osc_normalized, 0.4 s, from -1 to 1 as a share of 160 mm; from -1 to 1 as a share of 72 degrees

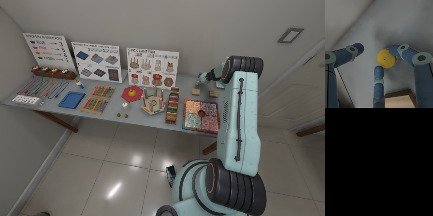R 670 -310 44, 60 -1 -80, -80 2 -60, 45, tips 0 -36 147, 24 14 148, -24 14 148. Base. Camera 40 193 725, 53 -13 -84, -24 -97 0

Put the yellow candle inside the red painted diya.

[0.000, 0.000, 0.000, 0.000, 0.000, 0.000, 0.67, 0.000, 0.000, 0.000, -0.061, -0.033, -0.011, 0.052, -0.028, -0.016, 0.000, 0.000, 0.000]
